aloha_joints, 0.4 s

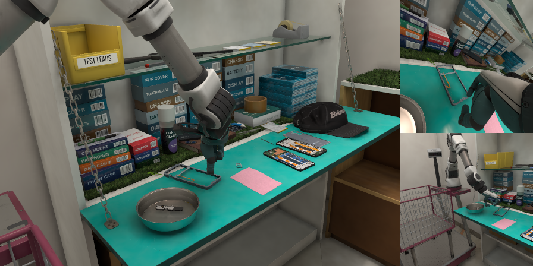R joints 116 44 9 103 60 33 -121, 185 -694 66, 1 0 -100, 76 -65 0, 11, tips 17 29 106, 17 65 108, 6 43 74, -10 40 65. Camera -432 -179 489, 73 -58 -37, -63 -77 -5
[2.021, 0.771, 0.159, 1.803, 1.039, 0.584, -2.107, 0.11, 0.017, 0.029, 0.106, 0.017, 0.065, 0.108, 0.006, 0.043, 0.074, -0.010, 0.040, 0.065]

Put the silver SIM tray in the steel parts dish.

[1.899, 0.935, 0.078, 1.427, 0.900, 0.743, -1.887, 0.11, 0.017, 0.029, 0.106, 0.017, 0.065, 0.108, 0.006, 0.044, 0.074, -0.010, 0.040, 0.066]
